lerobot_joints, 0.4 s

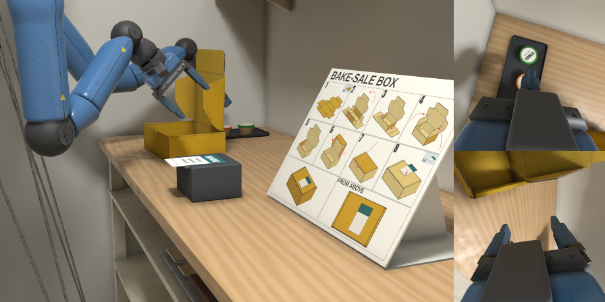R joints -36 -6 139 -25 -93 -64, 448 -68 1037, 71 -1 -70, 70 -1 71, 86. L joints 12 29 83 9 -74 -12, 723 319 976, 62 -2 -78, -2 -100 1, 0. Torso joints 705. Base. Camera -78 -1403 1196, 41 89 -20, 91 -42 -1
{"right_j1.pos": -35.5, "right_j2.pos": -5.8, "right_j3.pos": 138.8, "right_j4.pos": -25.0, "right_j5.pos": -93.4, "right_j6.pos": -64.1, "right_grip.pos": 91, "left_j1.pos": 12.0, "left_j2.pos": 28.9, "left_j3.pos": 82.5, "left_j4.pos": 8.8, "left_j5.pos": -74.0, "left_j6.pos": -12.4, "left_grip.pos": 0, "t1.pos": 705.4, "forward.pos": 0.0, "left.pos": 0.0, "turn_left.pos": 0.0}

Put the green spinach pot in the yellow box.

{"right_j1.pos": -35.7, "right_j2.pos": -6.0, "right_j3.pos": 139.0, "right_j4.pos": -25.1, "right_j5.pos": -93.4, "right_j6.pos": -64.0, "right_grip.pos": 91, "left_j1.pos": 11.0, "left_j2.pos": 38.3, "left_j3.pos": 63.3, "left_j4.pos": 8.5, "left_j5.pos": -63.3, "left_j6.pos": -13.3, "left_grip.pos": 68, "t1.pos": 705.4, "forward.pos": -0.1, "left.pos": 0.0, "turn_left.pos": 0.0}
